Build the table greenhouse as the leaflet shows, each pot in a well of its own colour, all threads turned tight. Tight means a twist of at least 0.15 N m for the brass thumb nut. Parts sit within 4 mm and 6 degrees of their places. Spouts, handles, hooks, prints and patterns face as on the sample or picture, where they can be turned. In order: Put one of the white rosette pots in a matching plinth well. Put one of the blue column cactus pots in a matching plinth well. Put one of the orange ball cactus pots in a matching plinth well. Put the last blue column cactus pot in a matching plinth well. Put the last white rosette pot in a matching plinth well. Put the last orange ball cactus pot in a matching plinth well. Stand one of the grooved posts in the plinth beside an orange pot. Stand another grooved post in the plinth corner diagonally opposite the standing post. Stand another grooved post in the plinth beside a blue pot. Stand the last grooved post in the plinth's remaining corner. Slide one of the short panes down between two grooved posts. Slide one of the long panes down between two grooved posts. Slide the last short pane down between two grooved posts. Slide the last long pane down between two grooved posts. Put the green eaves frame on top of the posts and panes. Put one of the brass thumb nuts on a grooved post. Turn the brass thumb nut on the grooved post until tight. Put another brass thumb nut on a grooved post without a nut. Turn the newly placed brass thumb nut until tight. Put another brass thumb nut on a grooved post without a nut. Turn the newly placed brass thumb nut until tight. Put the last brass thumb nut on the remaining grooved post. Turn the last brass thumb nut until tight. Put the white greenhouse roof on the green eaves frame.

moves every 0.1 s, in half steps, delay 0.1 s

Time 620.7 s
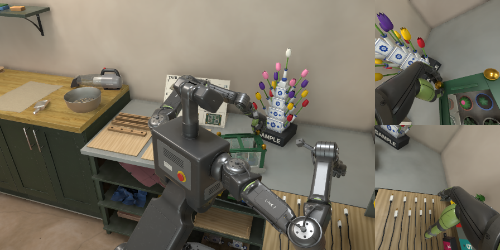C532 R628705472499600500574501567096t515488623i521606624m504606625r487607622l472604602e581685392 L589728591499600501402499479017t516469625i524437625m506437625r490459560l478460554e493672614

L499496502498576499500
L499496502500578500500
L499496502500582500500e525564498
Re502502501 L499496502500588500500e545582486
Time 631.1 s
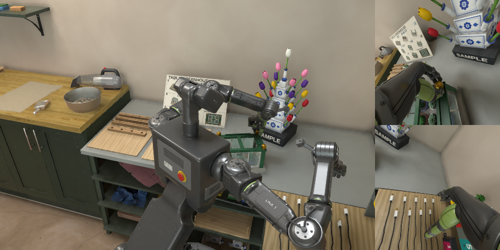C532 R628705472499600500574501567096t515488623i521606624m504606625r487607622l472604602e582685392 L589729591499600500522500402018t515469624i524437625m506436625r490460563l479461557e524667592

L496498498500608500500l500500498
L496498498500610500500r500499498l500499498
L496498498500608500500
L496498498500606500500e424518546
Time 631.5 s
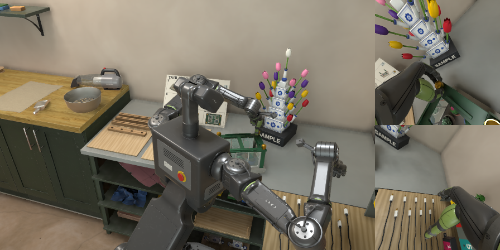C532 R629705472499600500574501567096t515488623i521606624m504606625r487607622l472604602e582685392 L589729590499600501435500424018t515469624i524437625m506436625r490460560l479460554e503667608

L497496501500602500500i499503499m500503499r500499499l500500499
L497496501500592500500
L499496502498582499500
L499496502498580499500
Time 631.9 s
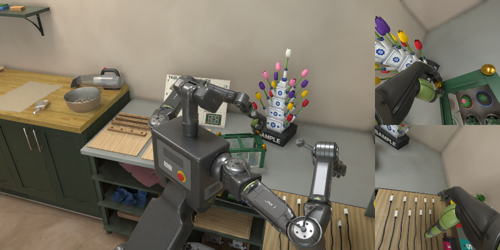C532 R628705472499600500574501567096t515488623i521606624m504606625r487607622l472604602e581685392 L589729590499600501401499485018t515469624i523437625m506436625r490459559l478460554e493673614

L497498501500580500500
L497498501501578498500
L499496502500584500500e531574494
L499496502500590500500e554582480
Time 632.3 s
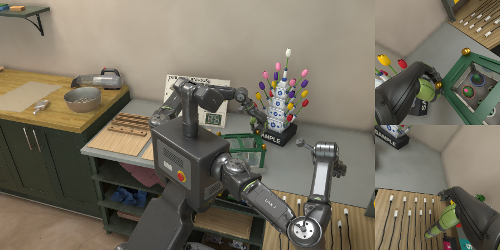C532 R629705472499600500574501567096t515488623i521606624m504606625r487607622l472604602e581685392 L589729591499600501410499543018t516469624i523437625m506437625r490458559l478460553e496684615

L497498501500598500500
L497498501500606500500
L496498498500590500500
L496496498500550500500
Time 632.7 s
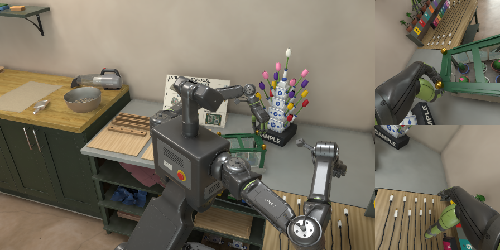C532 R629705472499600500574501567096t515488623i521606624m504606625r487607622l472604602e581684392 L589729591500600500452500588018t516469624i523437625m506437625r490458559l478460553e508691609

hold
Lt498495499
hold
hold
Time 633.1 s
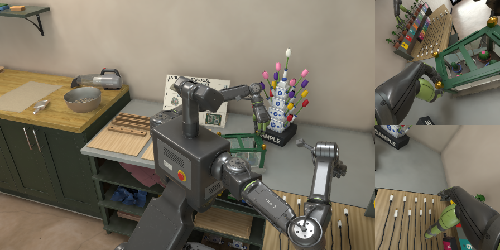C532 R628705472499600500574501567096t515488623i521606624m504606625r487607622l472604602e581684392 L589729591500600500472500596018t515469624i523437625m506437625r490458559l478460553e514690605

hold
hold
hold
L497496501500494500500t500497499i500501500m500501500
L497496501500482500500t500499500i500501500m500501500
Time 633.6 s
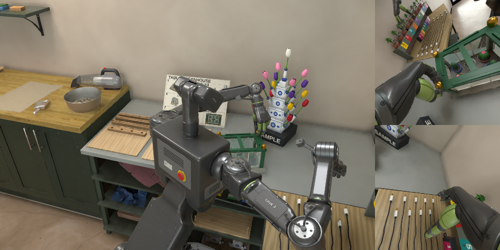C532 R629705472499600500574501567096t515488623i521606624m504606625r487607622l472604602e581684392 L589729591499600500472500596018t515469625i523437625m506437625r490458559l478460553e513690605

L497496501501446498500t500502500i500498500m500498500
L497496501501412498500t500504500i500496500m500496500e421498549
L496496500500402500500t500504500i500496500m500495500
L496498498498404499500t500504500m500498500r500500501l500500501
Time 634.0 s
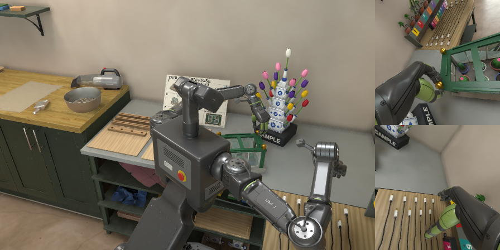C532 R628705472499600500574501567096t515488623i521606624m504606625r487607622l472604602e582686392 L589729591499600501432499573024t515472625i524434625m506434625r490458559l478460553e500690613

L499496497499408497500m500499500r500500502l500501502
L497498497498412499500l501501504
L497498497498414499500r500500502l501501504
L498498499498412499500t501500500r500500502l501500503
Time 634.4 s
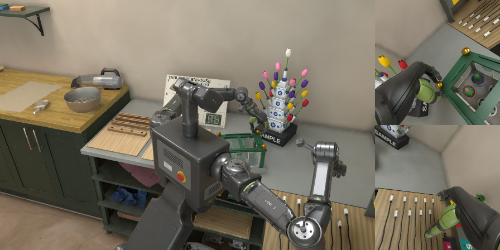C532 R629705472499600500574501567096t515488623i521606624m504606625r487607622l472604602e582685392 L589728590499600501401499515028t514475625i524432625m506432625r490459561l479461556e493684616

L497498501500410500500r500500502l500500502
L497498501500406500500r500500502
L498498499500398500500r500500502l500500501
L500498500500392500500
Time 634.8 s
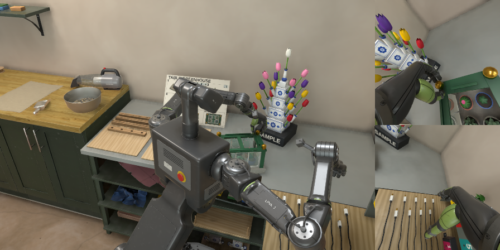C532 R629705472499600500574501567096t515488623i521606624m504606625r487607622l472604602e582685392 L589728591499600500413500450028t515475625i524432625m506432625r490459564l479461559e501680612

L500498500500388500500r500501501
L497498501500388500500r500501501
L496500498500390500500e583474433
L496500498499388502500e577446422
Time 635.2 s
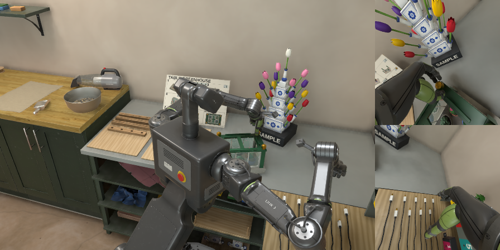C532 R629705472499600500574501567096t515488623i521606624m504606625r487607622l472604602e582685392 L589728591500600500478500403029t515475625i524432625m506432625r490459565l479461559e518677601

L497496501499388502500e572444413
L498496499500388500500
L498496499500390500500e560508419
L496500500498416499500e548502433
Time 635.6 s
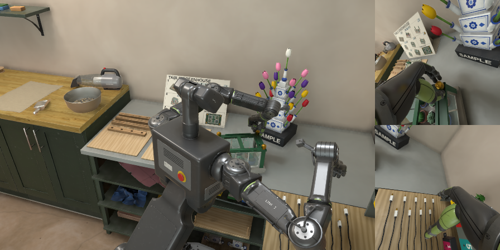C532 R629705471499600500574501567096t515488623i521606624m504606625r487607622l472604602e582685392 L590728591500600501549501413029t515475625i524432625m506432625r490460566l479461559e529672588

L499494502501458498500
L497496501
hold
hold
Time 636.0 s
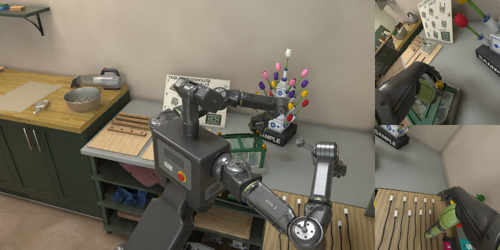C532 R628705472499600500574501567096t515488623i521606624m504606625r487607622l472604602e582685392 L590728591500600501578501437029t515475625i524432625m506432625r490460566l479461559e534672579

hold
hold
L497500501
hold
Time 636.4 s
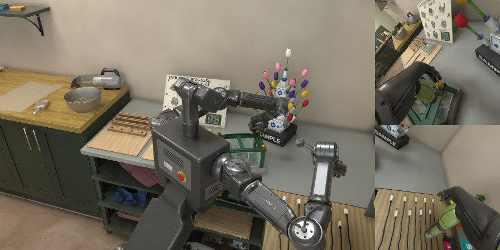C532 R629705472499600500574501567096t515488623i521606624m504606625r487607622l472604602e582685392 L590728591500600500578501437029t515475625i524432625m506432625r490460566l479461559e534672579

hold
L496498500
hold
Lt500494500i500505500m501505500
L498498499500506500500
